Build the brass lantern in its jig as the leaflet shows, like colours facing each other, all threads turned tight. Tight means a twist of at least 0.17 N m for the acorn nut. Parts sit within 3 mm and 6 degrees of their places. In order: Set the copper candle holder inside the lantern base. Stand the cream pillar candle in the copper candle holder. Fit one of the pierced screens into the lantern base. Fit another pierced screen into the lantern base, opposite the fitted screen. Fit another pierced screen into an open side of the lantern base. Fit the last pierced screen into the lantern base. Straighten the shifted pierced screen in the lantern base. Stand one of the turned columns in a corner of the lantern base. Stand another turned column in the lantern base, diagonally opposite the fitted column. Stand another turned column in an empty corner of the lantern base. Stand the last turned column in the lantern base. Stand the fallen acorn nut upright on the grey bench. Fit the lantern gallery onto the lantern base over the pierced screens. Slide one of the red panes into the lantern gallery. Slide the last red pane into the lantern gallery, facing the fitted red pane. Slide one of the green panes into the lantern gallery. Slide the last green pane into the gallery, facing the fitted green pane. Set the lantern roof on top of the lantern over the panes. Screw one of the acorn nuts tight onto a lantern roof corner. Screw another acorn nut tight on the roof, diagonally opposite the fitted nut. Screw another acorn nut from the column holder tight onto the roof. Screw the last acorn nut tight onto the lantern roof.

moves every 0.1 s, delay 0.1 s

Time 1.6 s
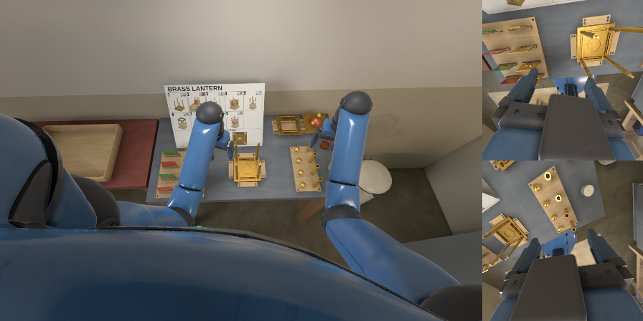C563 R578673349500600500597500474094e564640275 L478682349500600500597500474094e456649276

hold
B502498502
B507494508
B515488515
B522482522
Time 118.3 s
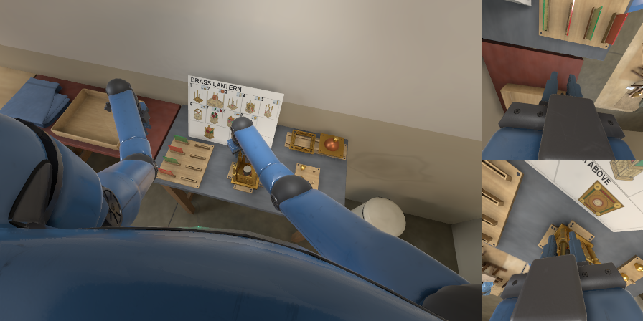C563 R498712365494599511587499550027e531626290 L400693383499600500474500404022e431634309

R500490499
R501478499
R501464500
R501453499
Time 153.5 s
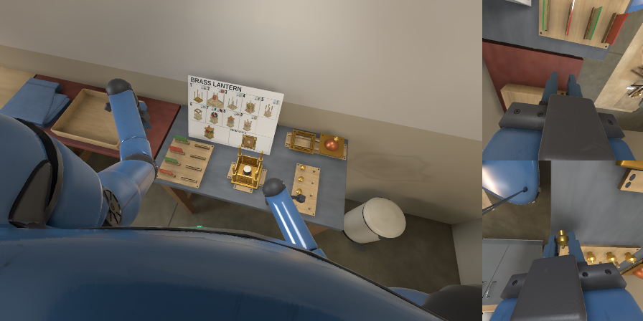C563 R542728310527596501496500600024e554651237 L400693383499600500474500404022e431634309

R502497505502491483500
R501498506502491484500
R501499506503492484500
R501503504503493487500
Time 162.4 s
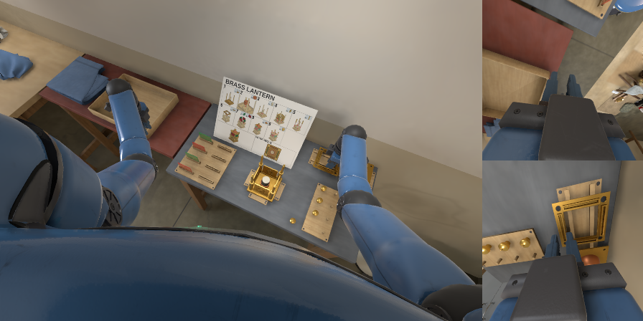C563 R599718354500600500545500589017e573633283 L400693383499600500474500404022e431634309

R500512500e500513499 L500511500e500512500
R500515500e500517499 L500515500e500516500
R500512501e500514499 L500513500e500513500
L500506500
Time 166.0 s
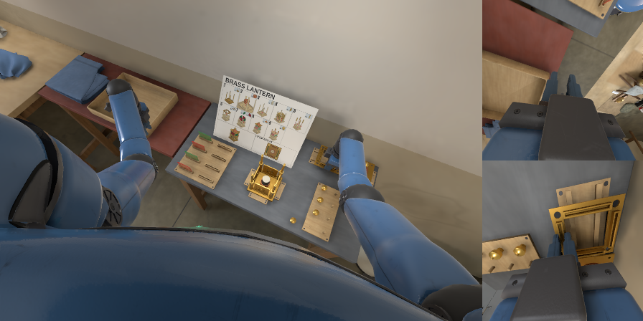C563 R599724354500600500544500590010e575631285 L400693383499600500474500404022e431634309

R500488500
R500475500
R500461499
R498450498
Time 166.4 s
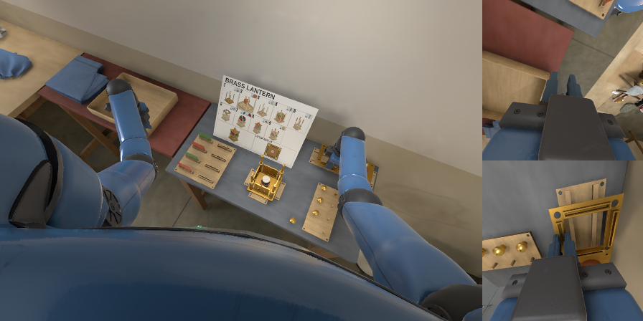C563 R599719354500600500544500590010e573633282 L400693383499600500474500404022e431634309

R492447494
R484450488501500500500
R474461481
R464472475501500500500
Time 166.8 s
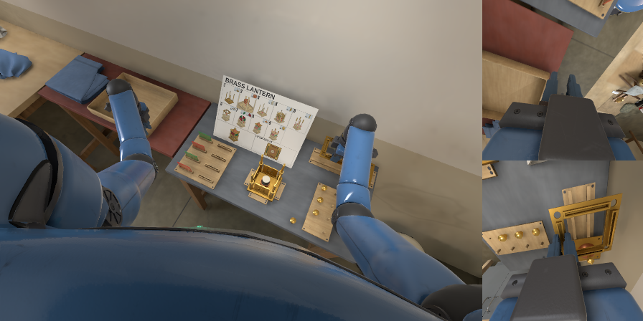C563 R595697351500600501544499590010e570639274 L400693383499600500474500404022e431634309

R458483471
R455490470501500499500
R453492472
R452493475501500500500
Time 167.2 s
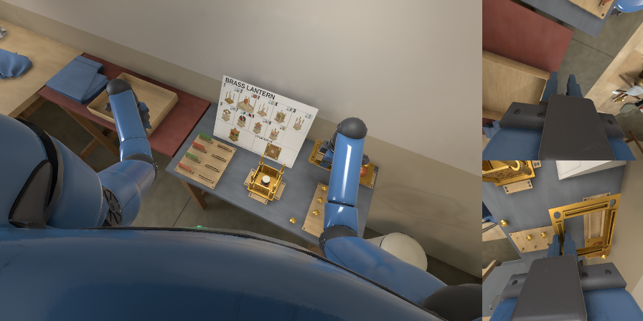C563 R578688339501600502545498589010e561646261 L400693383499600500474500404022e431634309

R450493479502500500500
R449493482
R447495485
R459497491
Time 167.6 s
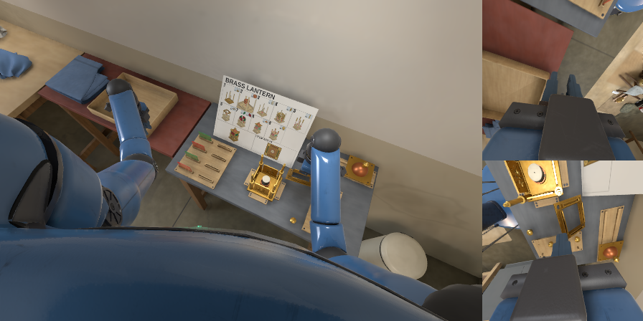C563 R556685330502600504545495589000e555649250 L400693383499600500474500404022e431634309

R481500497
hold
hold
L500499500
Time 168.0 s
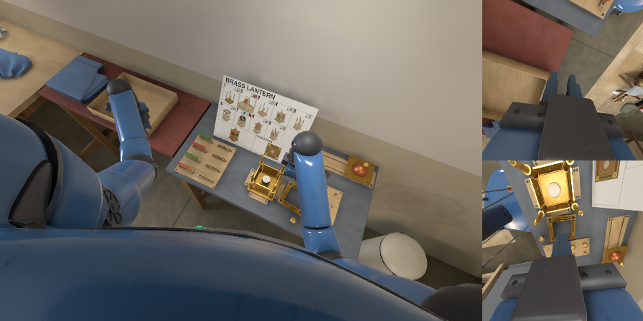C563 R546684327502600504545495589000e554649249 L400693383500600500474500404022e431634309

hold
hold
R501506495500501501500 L500500500
R504516490500502501517
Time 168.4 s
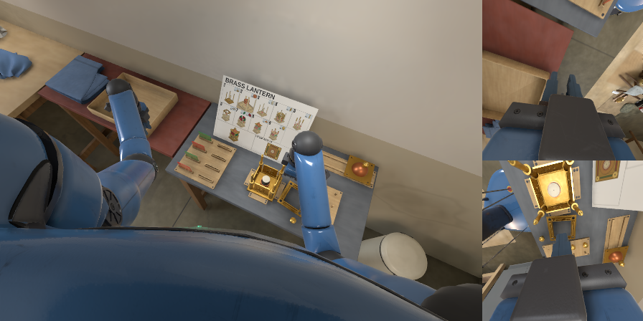C563 R546684327502600504545496589000e554649249 L400693383499600500474500404022e431634309

R507529484500503502500
R509540479500504503500
R510546477500505504500
R509547477501505503500
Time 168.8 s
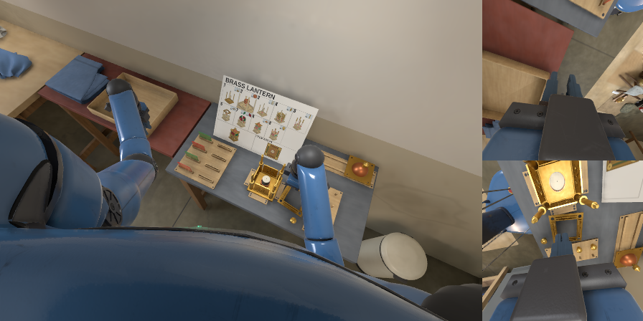C563 R548697321499600504549497587008e555650240 L400693383500600500474500404022e431634309

R508546478501505503500
R508543480500504503500
R506535487500503502500
R503524493
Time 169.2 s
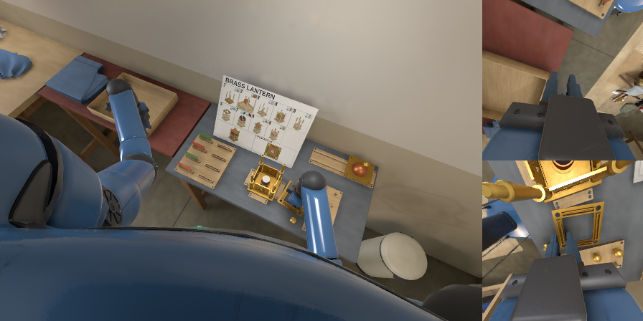C563 R552717311494600504555500583017e556651229 L400693383500600500474500404022e431634309

R501512497
hold
L500500499
hold
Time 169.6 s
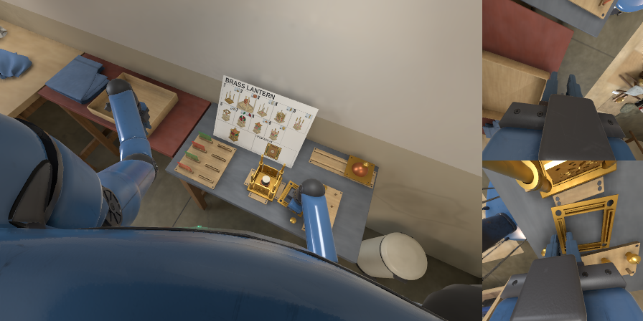C563 R553724309493600505556500583017e555651228 L400693383499600500474500404022e431634309

hold
hold
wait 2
R500505500
R500511500
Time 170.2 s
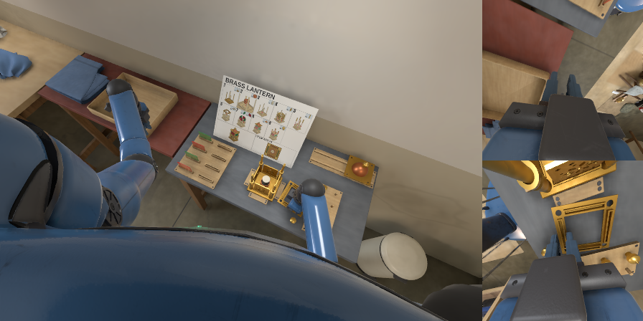C563 R553724309493600505556500583017e555651228 L400693383499600500474500404022e431634309

R500512500500500501500
R500511500
R501507500
hold
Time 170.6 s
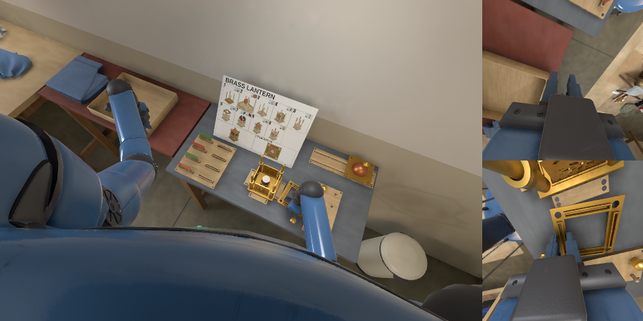C563 R553729309492600505556501583017e555651229 L400693383499600500474500404022e431634309

hold
R500499500500500500483
hold
R500500500
hold
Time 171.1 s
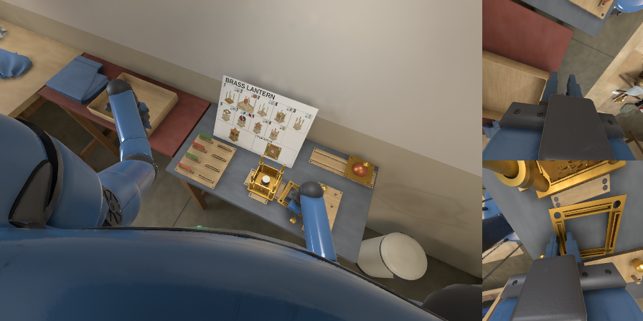C563 R553730309492600505556501583012e555651229 L400693383499600500474500404022e431634309

hold
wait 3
R500496500
R500492500
R501484500
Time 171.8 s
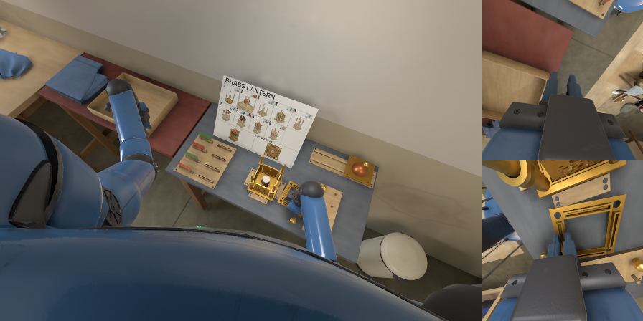C563 R553729309492600504556501583010e555651229 L400693383499600500474500404022e431634309

R502479499
R501479499
R501483500
R501490500
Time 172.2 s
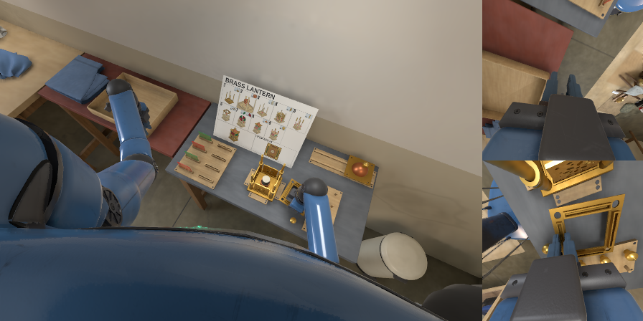C563 R554721309492600504556501583010e555651228 L400693383499600500474500404022e431634309

hold
hold
R500490500502500499500
R500478500503500499500
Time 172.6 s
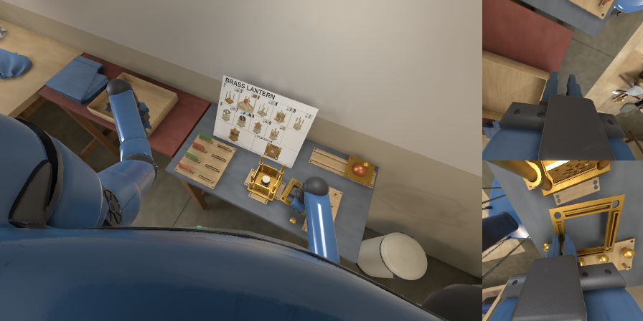C563 R554719309492600504556501583010e555651227 L400693383499600500474500404022e431634309

R499464500503500500500
R499453501504501500500
R500449501505501500500
R499449501504500500500
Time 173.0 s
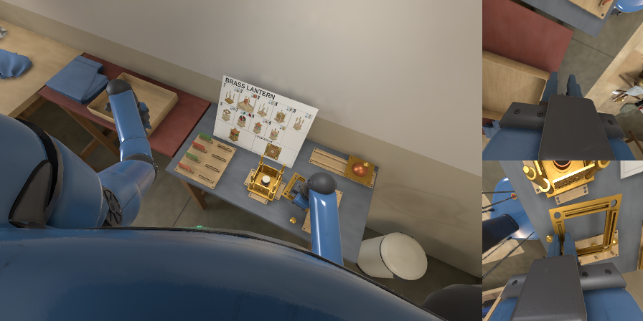C563 R554702309492599510557496582010e555650224 L400693383499600500474500404022e431634309

R494449504504499499500
R487453508503499498500
R475467513501497497500
R463482519500495496500
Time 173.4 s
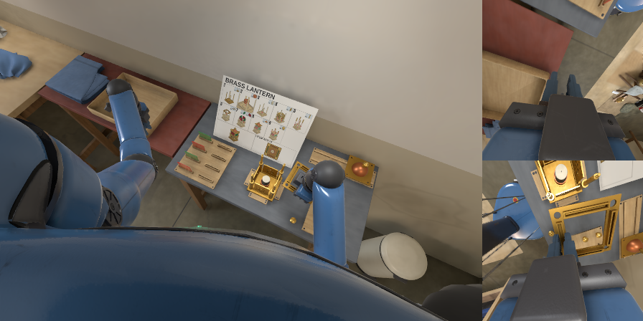C563 R549681312494599514556492582010e555651227 L400693383499600500474500404022e431634309

R457496522498495495500
R456506522497495495500
R459511520498495496500
R465511517499495496500
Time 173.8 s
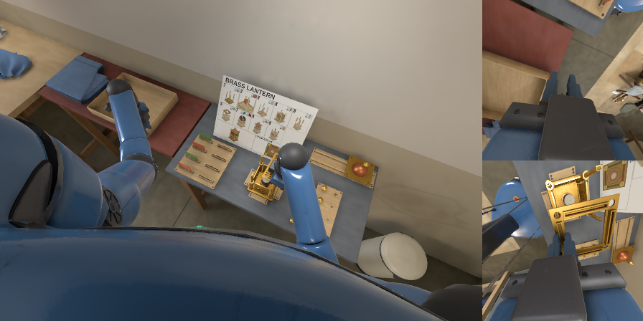C563 R531681321501600510548491587011e553650241 L400693383499600500474500404022e431634309

R477511511499497497500
R488511506
R494507503500498501500
hold
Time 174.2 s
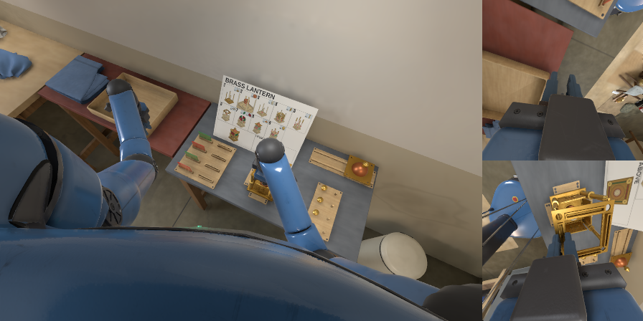C563 R522686326505600508546491588011e548649250 L400693383499600500474500404022e431634309

hold
hold
hold
hold
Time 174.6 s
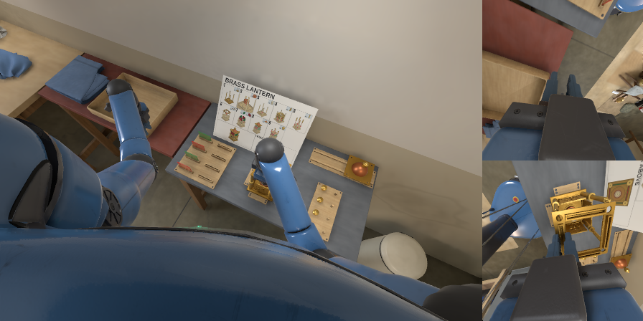C563 R522686325504600508546491588012e548649250 L400693383499600500474500404022e431634309

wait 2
R499502500
R500503500499498501500
R500504500497498502500
R500505500497498502500
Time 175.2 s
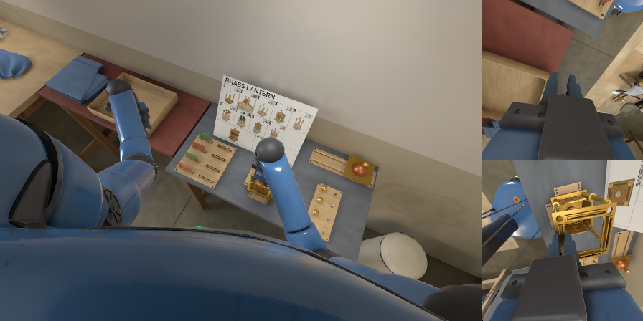C563 R522687326503600507546493589011e548649250 L400693383499600500474500404022e431634309

R500505500498498502500
R500503500499498501500
hold
hold
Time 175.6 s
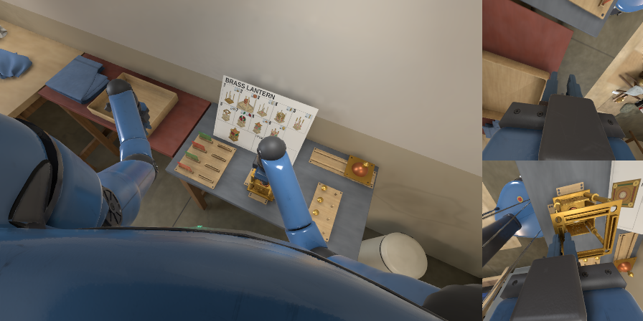C563 R522688325501600504545496589010e548649251 L400693383499600500474500404022e431634309

hold
R500499500500500500500
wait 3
R500500500500500500510
R500500500500500500507
hold
hold
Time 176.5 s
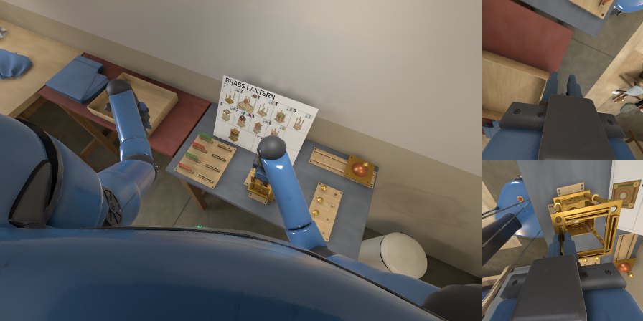C563 R522688326501600503545496589010e548648251 L400693383499600500474500404022e431634309

hold
hold
hold
R502501498499500500500
R504502497498499501500
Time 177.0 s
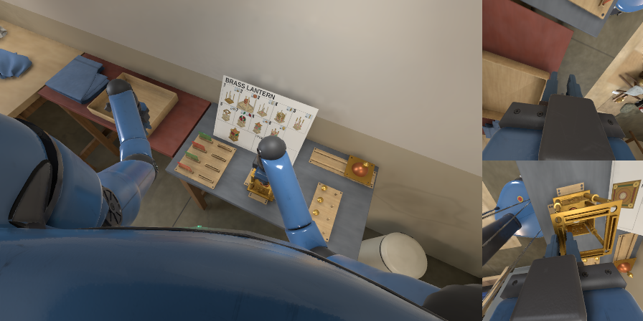C563 R522688325501600504545496589017e549648251 L400693383499600500474500404022e431634309

R504502498498499501500
R503502499498499501500
R502502499
hold
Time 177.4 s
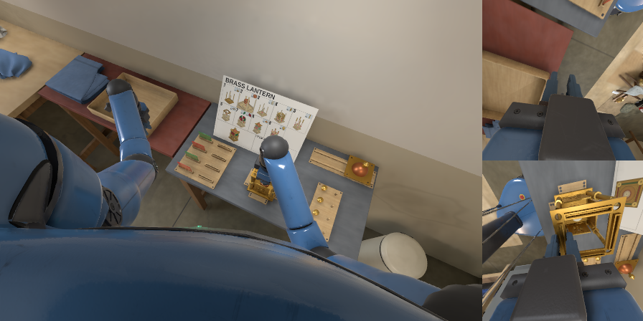C563 R523688325500600501544500590017e549648251 L400693383499600500474500404022e431634309

hold
R501502499500500500483
hold
hold
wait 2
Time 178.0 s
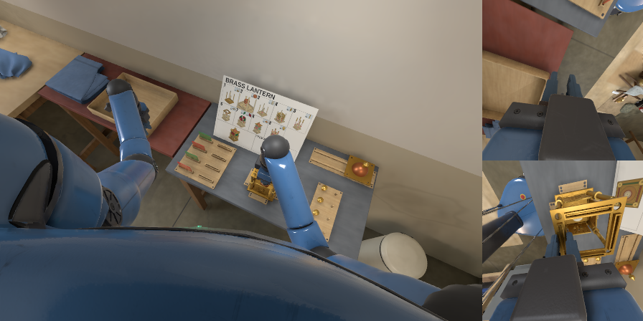C563 R523688325499600500544500590014e549648251 L400693383500600500474500404022e431634309

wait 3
R500502500
R498502501
R496502502501499500500
R495502503
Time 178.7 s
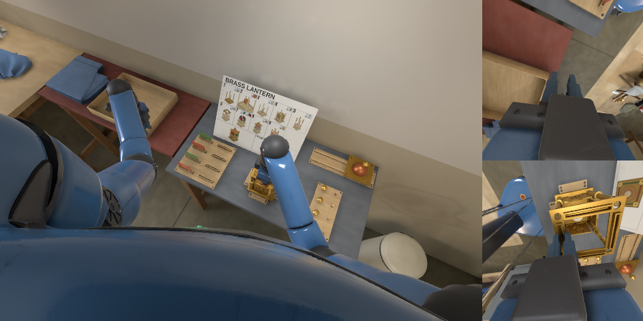C563 R523688325500600501543500590010e549648252 L400693383499600500474500404022e431634309

R495503503502499500500
R497504502504500499500
R499502500
R500499499502500499500
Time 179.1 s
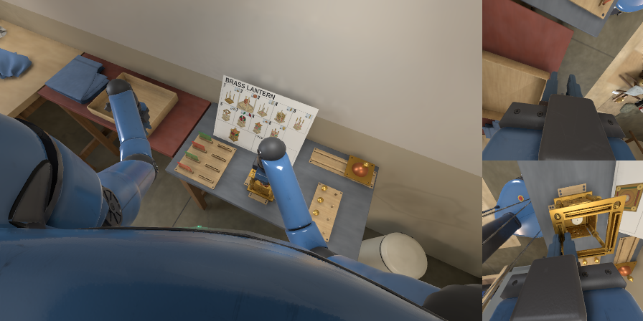C563 R522690325500600503543497590010e549649250 L400693382500600500474500404022e431634308

hold
hold
hold
hold
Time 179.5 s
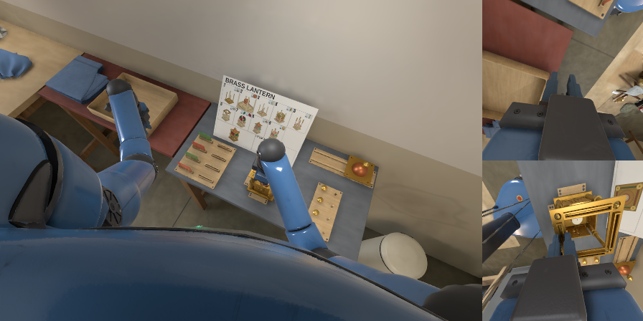C563 R522690325501600504543496590010e549649250 L400693383499600500474500404022e431634309

hold
hold
hold
R500497500
hold
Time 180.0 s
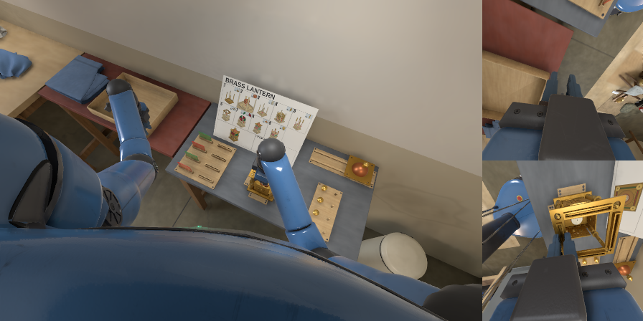C563 R522690325501600504543496590010e549649250 L400693383499600500474500404022e431634309

hold
hold
R500499499
R500500499502501499500
R501502499
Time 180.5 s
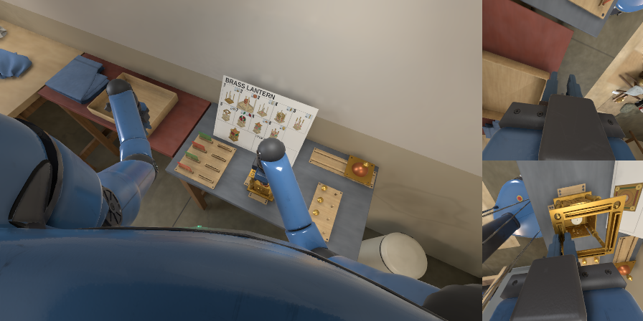C563 R522690325501600504543496590010e549649250 L400693383499600500474500404022e431634309

R501503499501501499500
R500503500
R500503500499500501500
R500502500498500502500
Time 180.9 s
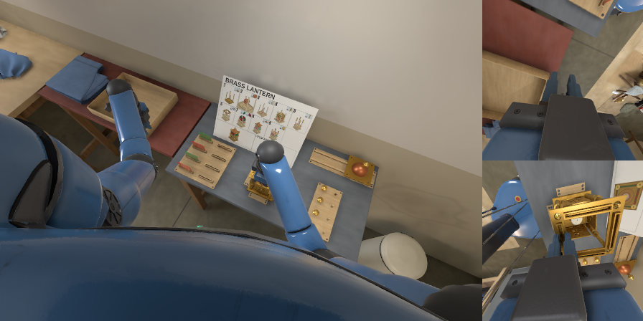C563 R522692325502600505544495590010e549649249 L400693383499600500474500404022e431634309

hold
R500498500500500499500
hold
hold
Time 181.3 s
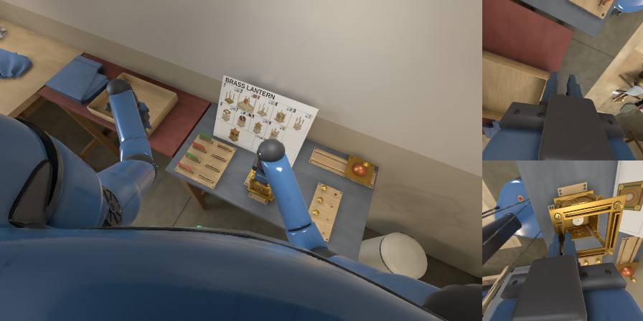C563 R522692325501600502544498590010e549649250 L400693383499600500474500404022e431634309

R500506500
R500515500500500500500
R500523500
R500527500
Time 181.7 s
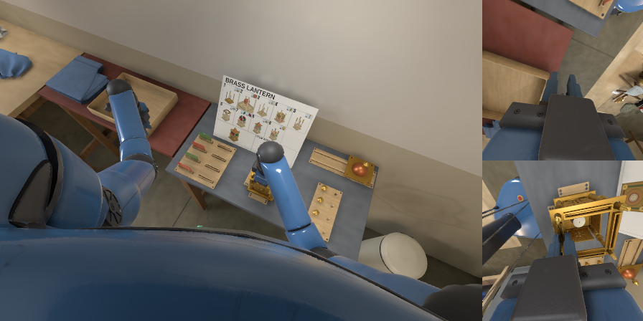C563 R522699325500600501544498590010e549649250 L400693383499600500474500404022e431634309

R500522500
R500513500
R500506500
R500503499
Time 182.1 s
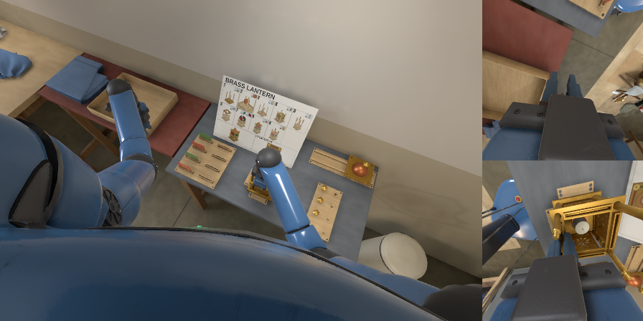C563 R522706325500600502544498590010e549649250 L400693383499600500474500404022e431634309

R500501499500500500500
R500499500
hold
hold
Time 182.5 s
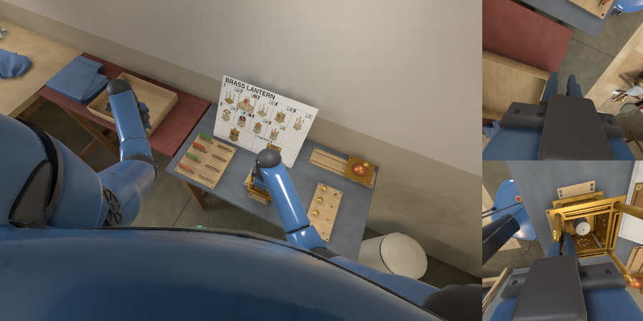C563 R522707325500600501544499590010e549649250 L400693383499600500474500404022e431634309

R500498500501500500510
hold
hold
hold
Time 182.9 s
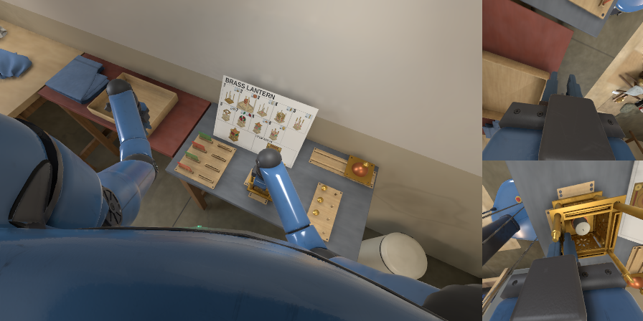C563 R522707326500600502544498590020e549649250 L400693383499600500474500404022e431634309

hold
hold
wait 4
R501501499
hold
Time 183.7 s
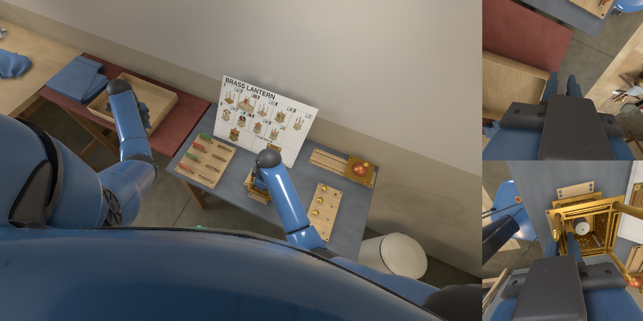C563 R522707326500600502544498590020e549649249 L400693383499600500474500404022e431634309

hold
R500500500
hold
R500498500
R500490500
R500479500
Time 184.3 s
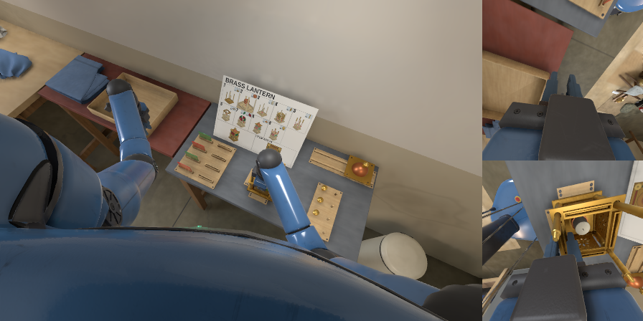C563 R522707325500600502544498590020e549649249 L400693383499600500474500404022e431634309

R502464500501501500500
R506453501501502501524
R518454504501506501500
R531462507501510502500 L502499500
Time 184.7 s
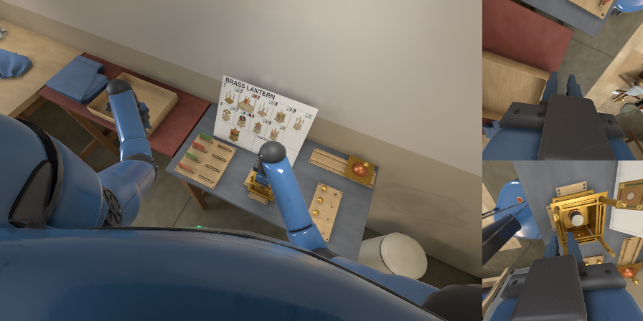C563 R523692326499600503546497589020e549649250 L400693383500600500474500404022e431634309

R542477510501514502500 L510500500500501500500
R549490512501517502500 L521502499500502500500
R552498512501518502500 L534507497500504500500
R552501512502518501500 L544512496500505500500
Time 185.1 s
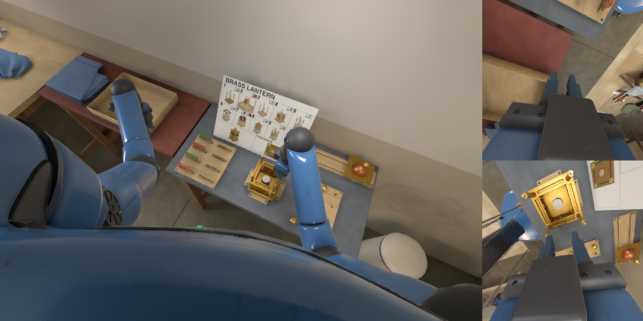C563 R540681330497600505563498578043e553648252 L404694383500600500472500404022e433635308

R552504512502518501500 L548514496500505500500
R552505512502518501500 L549514496500506500500
R552507512502518501500 L548515496500506500500
R552508512502518501500 L548516497500505500500
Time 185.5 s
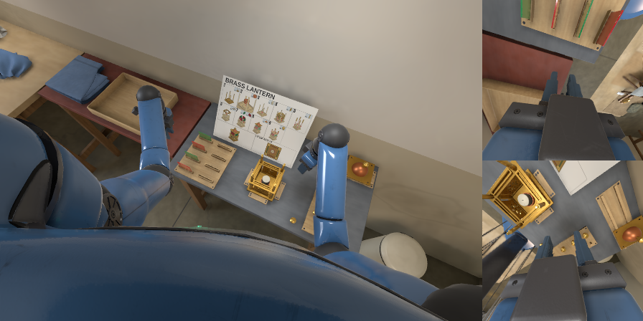C563 R563682335496600509582498557044e558648254 L425699381499600500464500407022e442640303

R551509512502517501500 L548516497500505499500
R551511513502517501500 L545516496500505499500
R551512512502518500500 L532516497500504500500
R551513512502518500500 L518514498
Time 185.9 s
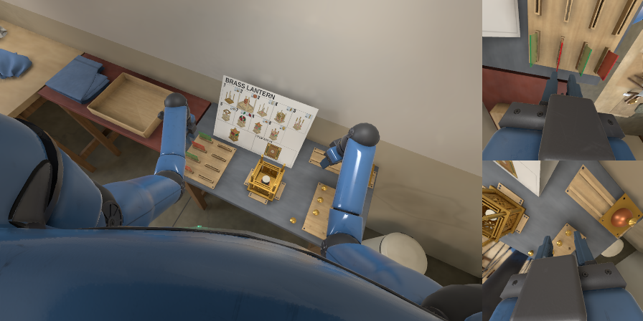C563 R587687341496599512594499533044e564646259 L446707379499600500457500410022e450642300

R551513512502517500500 L507508499
R550513512503517500500
R550513512503518500500 L500500500
R551513512502518500500 L500500500
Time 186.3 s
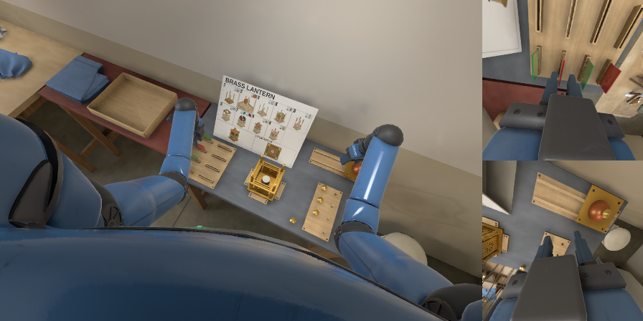C563 R609693346499599516600500507044e573642266 L451711379499600500456499410022e451642299

R551513512502517499500
R548514511503516499500
R535515508502512499500
R520514505501507499500
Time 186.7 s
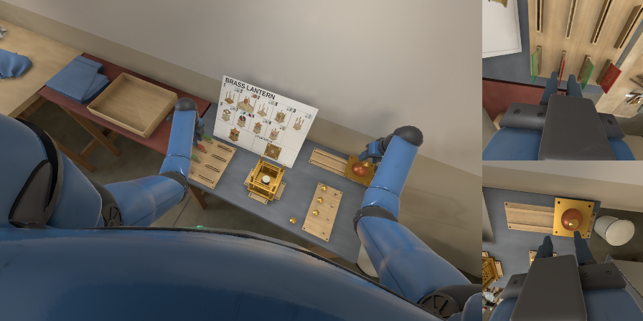C563 R632699351504598519598500480044e584635274 L451711379499600500455499410022e451642300

R507508503
R501502501
hold
hold
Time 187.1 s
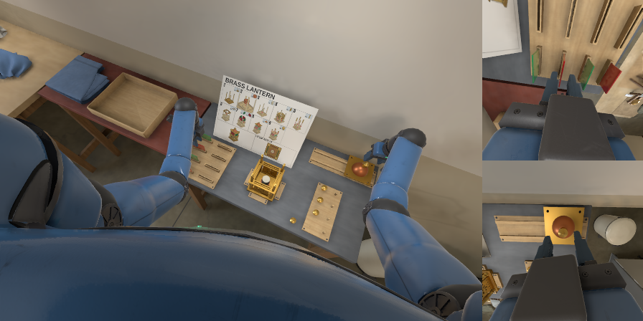C563 R637703352506598520597500474044e588632277 L451711379499600500455499410022e451642300

hold
hold
hold
R500500501
hold
